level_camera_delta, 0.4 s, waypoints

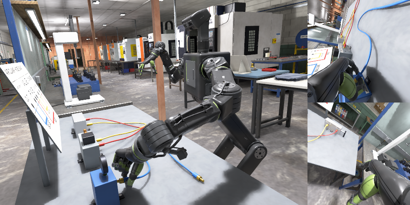R -51 165 1533, 0 100 0, -99 0 -15, 96, tips 15 -12 123, 21 106 124, 4 106 125, -13 107 122, -28 104 102. L -120 380 524, -48 86 -17, 32 -1 -95, 3, tips 21 -33 106, 19 -57 107, 6 -45 62, -10 -44 56, -22 -42 50. Base. Camera 420, -2 25 97, 100 7 0

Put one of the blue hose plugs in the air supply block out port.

R500500500t500500500i500500500m500500500r500500500 L505499502500500500497t498493497i501510493m500500500r500500499l501501500 B500500500
